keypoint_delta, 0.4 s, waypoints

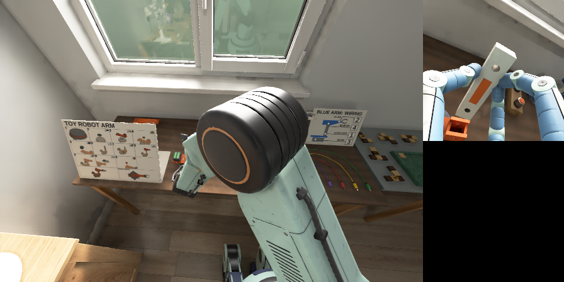R -44 510 438, 14 20 97, 99 4 -15, 18, tips 0 -25 146, 7 11 141, -6 11 141. Base. Camera 724, 0 78 63, 100 0 0

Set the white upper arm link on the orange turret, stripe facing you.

R504523492481499497452492509t500523490i490487491m510485490 B500500500
